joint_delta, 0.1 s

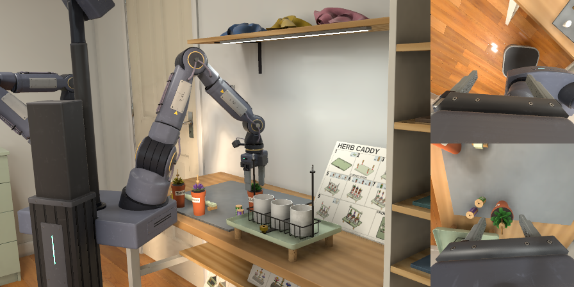R joints -14 28 -64 109 15 44 -127, 346 -440 122, 0 0 -100, 96 -27 0, 74. L joints -34 -27 -18 126 -27 87 22, 221 270 288, 0 0 -100, 0 -100 0, 110. Torso joints 505. Base. Camera -1239 -980 564, 90 39 -17, 39 -92 -4

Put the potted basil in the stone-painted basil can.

R540520535508522467481500
